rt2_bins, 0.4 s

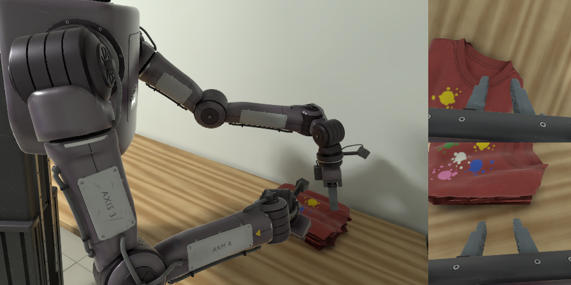R 567 15 72, 50 49 -71, 70 -72 0, 40. L 696 66 133, 26 -16 -95, -40 -91 5, 32. Base. Camera 211 -650 581, 15 92 -37, 99 -11 12

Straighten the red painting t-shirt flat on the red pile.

0 128 128 128 128 128 128 163 129 115 114 131 122 85 180 128 128 128
